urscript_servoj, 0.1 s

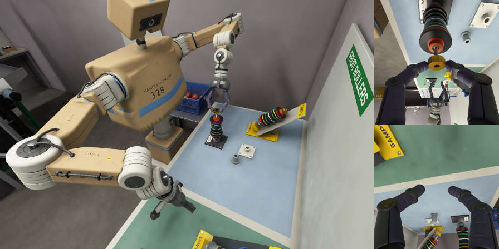R joints 102 64 -113 104 -60 14 -34, 380 -347 106, 9 33 -94, -97 26 0, 39, tips 0 -28 146, 0 27 146. L joints 108 33 -98 126 -53 6 15, 328 65 216, 7 -49 -87, 99 13 0, 26, tips 0 22 146, 0 -21 146. Torso joints 587. Base. Camera 587 -558 704, -44 62 -65, 86 50 -11
servoj([1.7886, 1.1253, -1.9794, 1.8180, -1.0494, 0.2375, -0.5915]) # right
rq_move(177) # right
set_thumb([0.000, -0.028, 0.146]) # right
set_index([0.000, 0.027, 0.146]) # right
servoj([1.8931, 0.5758, -1.7064, 2.1937, -0.9301, 0.1116, 0.2680]) # left
rq_move(203) # left
set_thumb([0.000, 0.022, 0.146]) # left
set_index([0.000, -0.021, 0.146]) # left
set_torso([0.587])
set_base([0.000, 0.000, 0.0000])

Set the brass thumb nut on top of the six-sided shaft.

servoj([1.8942, 0.5775, -1.7058, 2.1941, -0.9309, 0.1129, 0.2671]) # left
rq_move(234) # left
set_thumb([0.000, 0.016, 0.144]) # left
set_index([0.000, -0.012, 0.144]) # left
set_base([0.000, 0.000, 0.0001])
